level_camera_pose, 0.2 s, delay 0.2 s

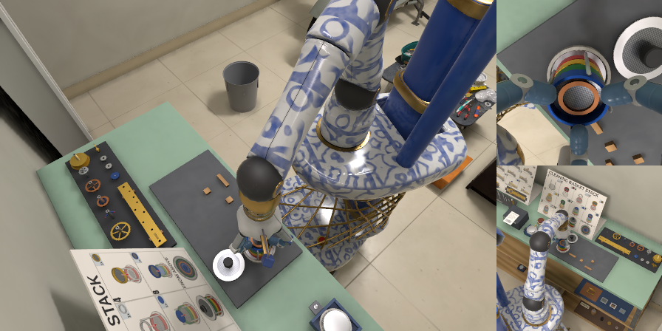R 5 667 259, -1 100 0, -93 -1 36, 44, tips 0 -31 133, 26 15 132, -26 15 132. Camera 737, -2 83 56, 100 3 0
R501667315499600500407499536044t500500500i500500500m500500500

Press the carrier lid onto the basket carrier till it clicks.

R501666315499600500407499536047t500499500i502501500m499501500
